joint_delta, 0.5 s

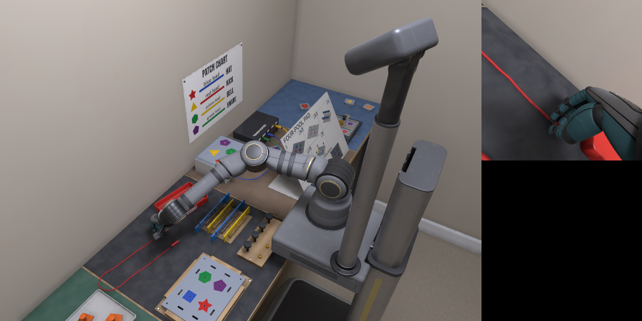R joints -5 83 61 67 69 -64 -84, 569 297 12, 0 0 -100, 98 -21 0, 5, tips 12 29 105, 22 45 105, 5 47 105. Torso joints 577. Base. Camera -154 880 1093, 41 -65 -64, -85 -53 -1

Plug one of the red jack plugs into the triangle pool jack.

R644351571720489499500495t503524490i496490496m500490495 B500500500
